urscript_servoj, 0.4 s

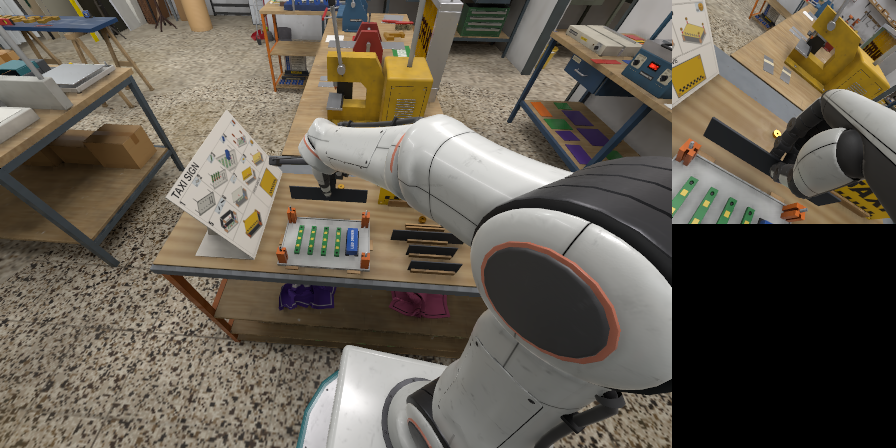R joints -37 5 113 -49 37 48, 567 309 176, 6 -1 -100, 99 12 6, 0, tips 21 57 176, 33 77 178, 8 77 177, -15 60 80, -31 59 72. Torso joints 507. Base. Head 11 51. Camera 16 173 708, 62 12 -78, 20 -98 0
servoj([-0.6464, 0.0903, 1.9663, -0.8516, 0.6492, 0.8450])
rq_move(255)
set_thumb([0.021, 0.057, 0.176])
set_index([0.033, 0.077, 0.178])
set_middle([0.008, 0.077, 0.177])
set_ring([-0.015, 0.060, 0.080])
set_little([-0.031, 0.059, 0.072])
set_torso([0.507])
set_base([0.000, 0.000, 0.0000])
set_head([0.2002, 0.8874])

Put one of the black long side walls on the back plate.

servoj([-0.6509, 0.1424, 2.0186, -0.9468, 0.5555, 1.0176])
rq_move(254)
set_thumb([0.024, 0.079, 0.167])
set_index([0.031, 0.066, 0.173])
set_middle([0.008, 0.066, 0.172])
set_ring([-0.015, 0.061, 0.079])
set_base([0.000, 0.000, 0.0001])
